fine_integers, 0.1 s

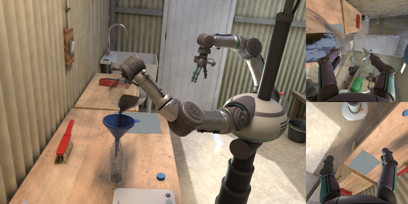R 276 9 348, 0 0 -100, 0 100 0, 83, tips 0 -50 96, 8 49 97, -8 49 97. L 347 388 416, 72 -59 -37, 19 -34 92, 41, tips 0 26 96, 8 -27 97, -8 -26 97. Camera -319 999 676, 61 -69 -38, -73 -68 8
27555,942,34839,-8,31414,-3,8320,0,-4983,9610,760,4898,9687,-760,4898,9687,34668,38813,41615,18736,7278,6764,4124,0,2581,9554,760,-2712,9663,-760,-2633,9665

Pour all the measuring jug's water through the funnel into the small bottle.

27537,918,34845,-9,31410,2,8320,0,-4982,9610,760,4898,9687,-760,4898,9688,34523,38979,41787,18557,7269,6747,2684,0,-316,8451,760,-32,8865,-760,-12,8848
